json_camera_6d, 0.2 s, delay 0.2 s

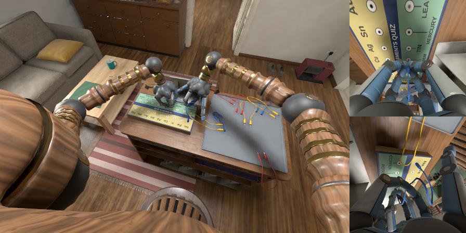R 81 -64 874, -38 75 54, -67 18 -72, 0, tips 0 -6 164, 123 0 175, 0 8 164, -129 0 171. L -28 -76 927, 26 61 75, -44 -62 65, 5, tips 0 12 179, 11 1 178, 1 -12 179, -15 0 179. Base. Camera 811, 0 -55 -83
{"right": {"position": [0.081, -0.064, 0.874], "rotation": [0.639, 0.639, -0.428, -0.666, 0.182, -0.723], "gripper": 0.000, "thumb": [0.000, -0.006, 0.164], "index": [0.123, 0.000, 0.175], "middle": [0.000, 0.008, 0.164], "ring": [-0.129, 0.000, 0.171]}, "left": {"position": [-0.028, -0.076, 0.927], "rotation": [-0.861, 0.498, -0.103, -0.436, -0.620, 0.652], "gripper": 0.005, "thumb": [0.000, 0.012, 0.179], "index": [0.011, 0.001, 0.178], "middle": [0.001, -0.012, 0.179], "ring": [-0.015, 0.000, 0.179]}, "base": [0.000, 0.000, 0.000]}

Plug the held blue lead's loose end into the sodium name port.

{"right": {"position": [0.081, -0.065, 0.874], "rotation": [0.638, 0.640, -0.428, -0.667, 0.182, -0.723], "gripper": 0.093, "thumb": [0.000, -0.063, 0.179], "index": [0.141, 0.000, 0.162], "middle": [0.000, 0.067, 0.179], "ring": [-0.145, 0.000, 0.158]}, "left": {"position": [-0.027, -0.077, 0.928], "rotation": [-0.866, 0.492, -0.094, -0.432, -0.638, 0.638], "gripper": 0.000, "thumb": [0.001, -0.008, 0.166], "index": [-0.014, 0.000, 0.161], "middle": [-0.001, 0.019, 0.158], "ring": [0.016, 0.000, 0.158]}, "base": [0.000, 0.000, 0.000]}
